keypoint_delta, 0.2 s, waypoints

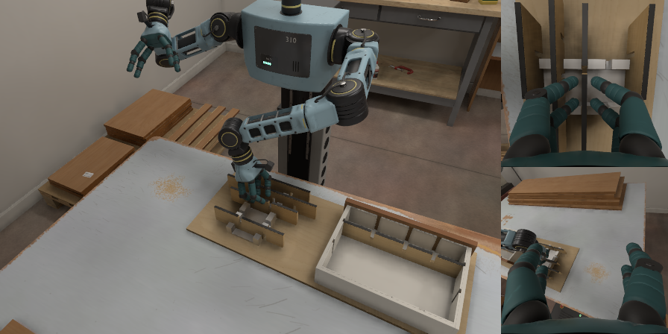R -303 472 980, -3 56 -83, -97 17 15, 112, tips 19 -66 131, 19 66 131, -19 66 131, -19 -66 131. L -14 791 759, 29 94 -17, -50 0 -87, 16, tips 19 16 130, 19 -16 131, -19 -16 131, -19 16 131. Base. Camera 871, -3 66 75, 100 5 0

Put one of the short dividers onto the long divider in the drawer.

R500500500500500500500500500 L500515500502499505496500495t500497500i500504500m500504500r500496500 B500500500
